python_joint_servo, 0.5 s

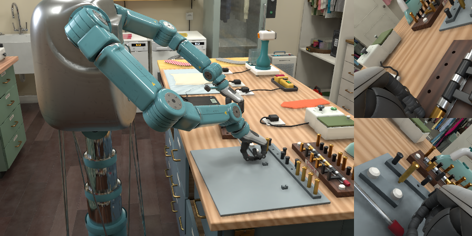R joints 44 25 -65 70 20 -49 51, 554 -169 10, 2 0 -100, 100 6 2, 0, tips 17 40 106, 20 52 108, 6 44 68. L joints 70 32 -107 63 -114 20 -154, 574 201 34, 2 -1 -100, -90 43 -2, 0, tips 12 -43 123, 21 -50 125, 4 -51 125. Torso joints 468. Base. Camera 172 -1263 632, 9 92 -37, 99 -10 0
right.servo_j([0.764, 0.437, -1.130, 1.223, 0.344, -0.848, 0.893])
right.gripper.move(0.000)
right.move_thumb(0.017, 0.040, 0.106)
right.move_index(0.020, 0.052, 0.108)
right.move_middle(0.006, 0.044, 0.068)
left.servo_j([1.226, 0.553, -1.865, 1.105, -1.990, 0.350, -2.682])
left.gripper.move(0.000)
left.move_thumb(0.012, -0.043, 0.123)
left.move_index(0.021, -0.050, 0.125)
left.move_middle(0.004, -0.051, 0.125)
torso.move(0.468)
base.move(0.000, 0.000, 0.000)

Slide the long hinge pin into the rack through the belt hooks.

right.servo_j([0.779, 0.425, -1.132, 1.194, 0.385, -0.848, 0.862])
right.move_thumb(0.018, 0.041, 0.105)
right.move_index(0.020, 0.050, 0.107)
right.move_middle(0.006, 0.044, 0.067)
left.servo_j([1.201, 0.535, -1.880, 1.064, -1.958, 0.336, -2.715])
left.move_thumb(0.016, -0.047, 0.122)
left.move_index(0.020, -0.047, 0.124)
left.move_middle(0.004, -0.049, 0.124)
